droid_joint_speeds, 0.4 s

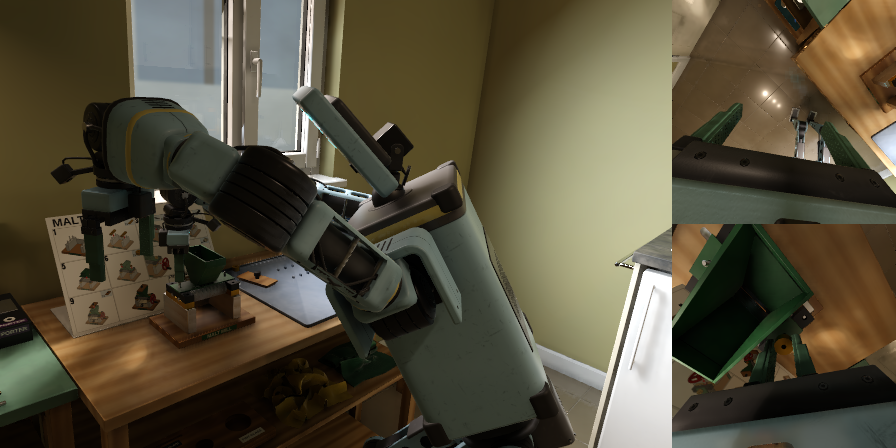R joints 129 1 -92 50 -83 94 -158, 628 -15 156, 0 0 -100, -46 89 0, 23. L joints -1 135 47 86 126 -96 28, 506 351 338, 0 0 -100, 0 -100 0, 110. Torso joints 344. Base. Camera 32 978 627, 20 -94 -28, -97 -23 7

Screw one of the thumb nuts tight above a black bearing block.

[-0.05, 0.00, -0.02, 0.02, -0.03, -0.05, 0.01, 0.81, 0.00, 0.00, 0.00, 0.00, 0.00, 0.00, 0.00, 0.00, 0.000, 0.000, 0.000, 0.000]
